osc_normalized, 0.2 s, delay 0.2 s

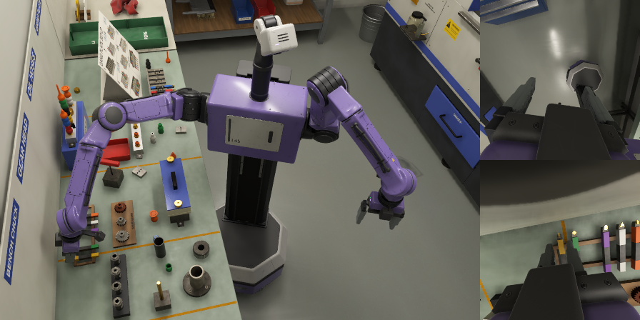R 581 -536 57, 10 -24 -97, -92 -38 0, 26. L 380 430 245, 0 0 -100, 0 -100 0, 94. Base. Camera 1145 52 1351, -64 -6 -76, -16 99 6

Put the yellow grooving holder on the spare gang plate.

[-0.001, 0.003, -0.009, 0.000, 0.000, 0.000, 0.44, 0.000, 0.000, 0.000, 0.000, 0.000, 0.000, -1.00, 0.000, 0.000, 0.000]
